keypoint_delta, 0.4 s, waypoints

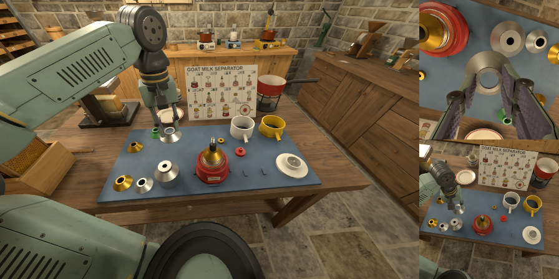R -130 286 341, 0 100 0, -94 0 -35, 33. Base. Head -5 45. Camera 529, 0 71 71, 100 0 0

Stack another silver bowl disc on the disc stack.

R591469496471500488530501510
